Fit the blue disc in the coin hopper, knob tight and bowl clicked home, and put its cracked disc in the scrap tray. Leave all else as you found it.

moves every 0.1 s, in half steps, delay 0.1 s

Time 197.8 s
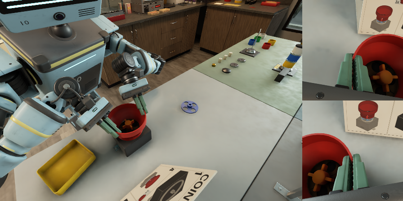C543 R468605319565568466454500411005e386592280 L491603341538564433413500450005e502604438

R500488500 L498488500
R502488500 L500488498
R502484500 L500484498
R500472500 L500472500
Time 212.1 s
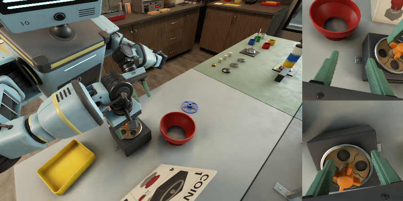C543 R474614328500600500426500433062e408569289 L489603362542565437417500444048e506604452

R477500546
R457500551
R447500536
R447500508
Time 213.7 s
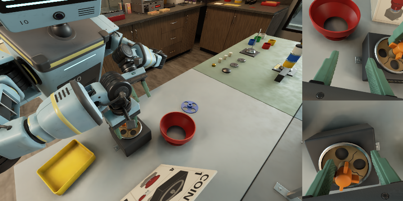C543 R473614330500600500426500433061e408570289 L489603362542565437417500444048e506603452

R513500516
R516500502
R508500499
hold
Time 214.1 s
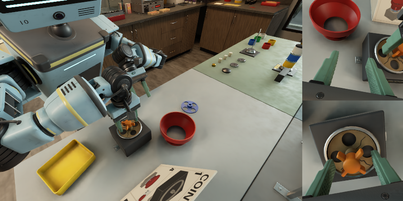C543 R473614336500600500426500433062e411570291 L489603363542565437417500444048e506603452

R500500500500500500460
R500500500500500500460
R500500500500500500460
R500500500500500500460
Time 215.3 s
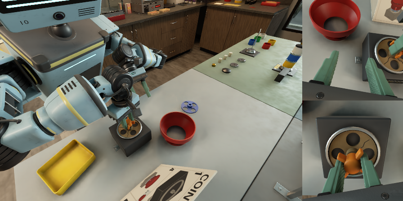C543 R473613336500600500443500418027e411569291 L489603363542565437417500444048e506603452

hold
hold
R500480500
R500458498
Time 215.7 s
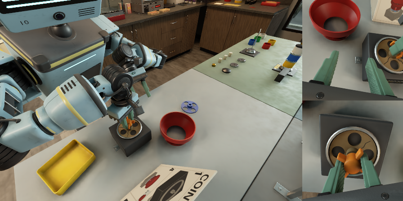C543 R473613336500600500449500414027e411569291 L489603363542565437417500444048e506603452

R498436488
R498428472e490458498 L497500496
R496432444e472444488 L487498478e504476475
R495444416e461454482 L473496455e505462451
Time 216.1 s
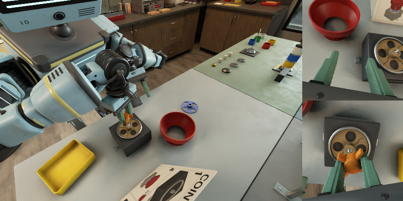C543 R473599332500600500449500414027e410563291 L488603362542565437417500444048e506603452

R493452402e461470482 L462496437502498500500e500452429
R494460404e461468486 L457496426e492446418
R496466420e470470490 L454494424e486448419
R497474440e481484495 L455494430e479466424
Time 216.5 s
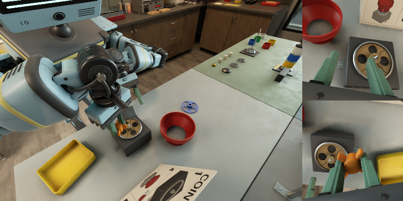C543 R472589312500600501448500414027e402554287 L480602348543566438417500444048e506594438

R499486468 L463494443e477480439
L476496459e484480460
R500500500 L487498478e493484481
hold
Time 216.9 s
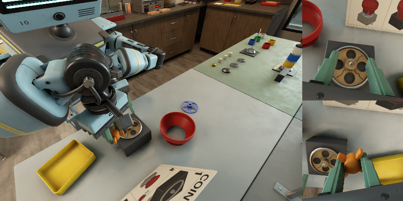C543 R472587306500600500448500414027e400552287 L473601337542566438417500444048e501587425

L500500500
hold
L502504500
L507522491
L510544484
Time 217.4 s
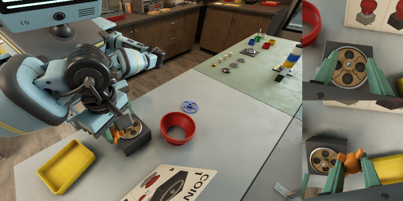C543 R472587306500600500448500414027e400552287 L473601336542566438417500444048e501587424

L510552484
L507546491
L504538497
L500530500
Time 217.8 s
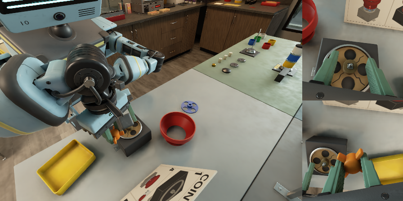C543 R472587306500600500448500414027e400552287 L474611333542566438417500444048e500592425

L498518500
hold
L500500500
L500500500500500500460
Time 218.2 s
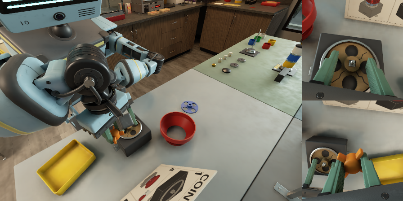C543 R472587306500600500448500414027e400552287 L475615333542566438417500444048e500594425

L500500500500500500460
L500500500500500500460
L500500500500500500472
hold
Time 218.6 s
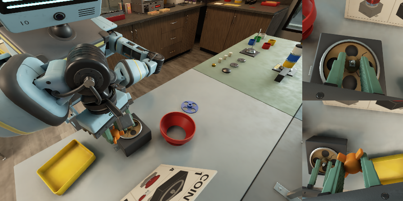C543 R472587306500600500448500414027e400552287 L475615333542566438417500444024e500594425

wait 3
L500482500
L502462500
L500446500
L500444500
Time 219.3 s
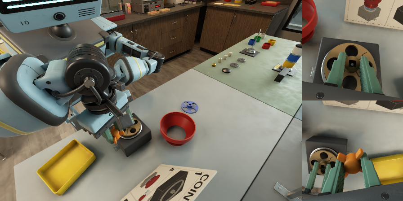C543 R472587306500600500448500414027e400552287 L475609333542566438417500444024e500592425

L495442497498502500500
L489448492498506500500e500464488
L463470479500520500500
L438494467500532500500
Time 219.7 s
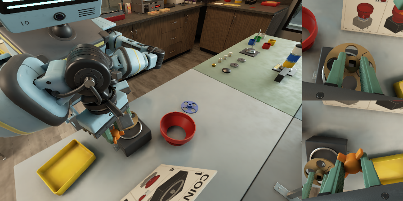C543 R472587306500600500448500414027e400552287 L473598332540566436415500447024e500586423

L425508461500536500500
L423510459500538500500
L423510459500540500500
L423510461500540500500
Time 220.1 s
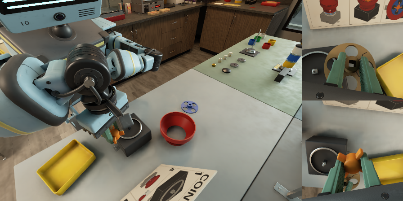C543 R472587306500600500448500414027e400552287 L457599324521566428404500472024e497586417

L423510461498538500500
L424510463498538502500
L424510463500538502500
L424510463500538500500
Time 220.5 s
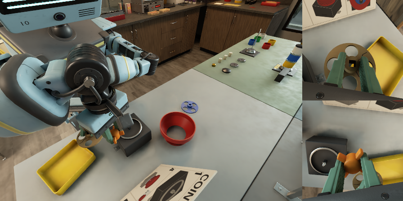C543 R472587306500600500448500414027e400552287 L440601315500566425400500500024e492587411

L422516463500540500500e471500470
L424524465500538500500
L429544468500536500500
L437564473500532502500
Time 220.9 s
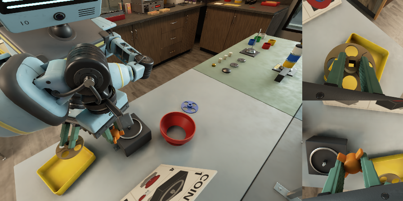C543 R472587306500600500448500414027e400552287 L424606308479566428404500528024e486588404

L459570482498522502500
L481564493498510500500
L494540499
L500516500
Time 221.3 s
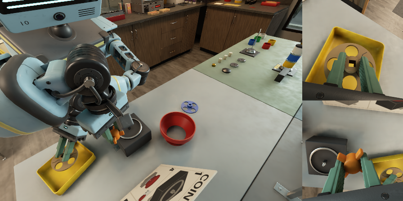C543 R472587306500600500448500414027e400552287 L416620304469566431409500541024e480596402

hold
hold
L499516496
L499534492
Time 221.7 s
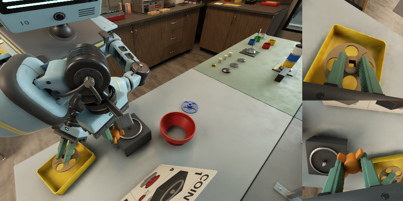C543 R472587306500600500448500414027e400552287 L416621304469565431409500541024e480597402

L497540490
L497534492
L497528496
L500522500500500500522
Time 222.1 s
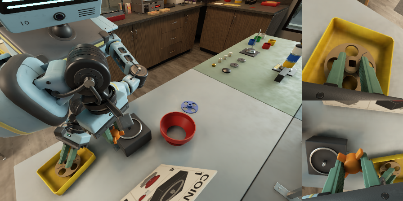C543 R472587306500600500448500414027e400552287 L415629302469566431409500541024e478600402

L500512502
hold
hold
hold
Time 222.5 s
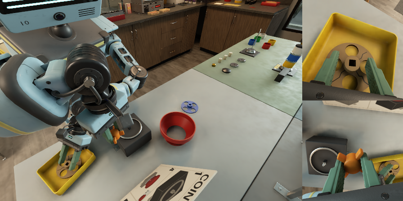C543 R472587306500600500448500414027e400552287 L415631302469566431409500541046e478602403

hold
L502470498
L502438500e509460491
L507420503500500500503
L518422511500496500500
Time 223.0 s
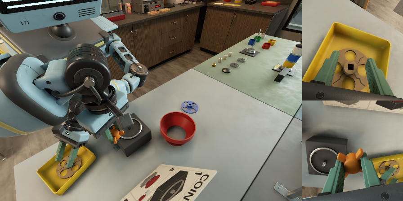C543 R472587306500600500448500414027e400552287 L416622302469566431409500541046e478598402

L549442529500492500500
L578462547500486500500
L593474557500484500500
L594478559500484500500
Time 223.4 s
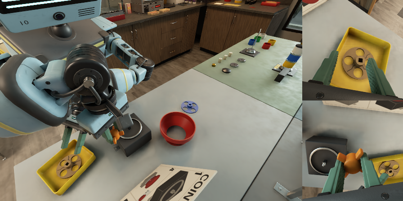C543 R472587306500600500448500414027e399552287 L428611310474565429406500534049e487592407

L596482558500484500500
L596482558500482500500e554490575
L596482560502482500500e550486577
L596482558502484500500e542488579
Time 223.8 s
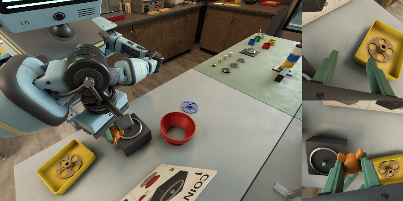C543 R472587306500600500448500414027e399552287 L448607323484565426402500522049e499591422

L596484558500484502500e537492583
L596488560500482500500
L596494560500482500500
L596496560500484500500
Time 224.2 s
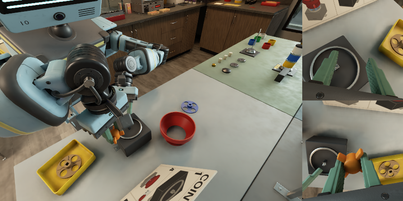C543 R472587306500600500448500414027e400552287 L469604336493565425400500509049e507589440

L598500560500484500500
L598506560500482500500
L596512560500482500500e505496584
L596514560500482500500
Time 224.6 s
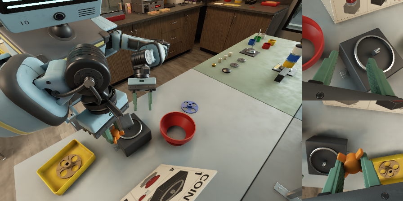C543 R472587306500600500448500414027e400552287 L490604349503565424400500497049e511590459

L596518560500484500500
L596522560500484500500
L594524561500482500500
L594524561500482500500
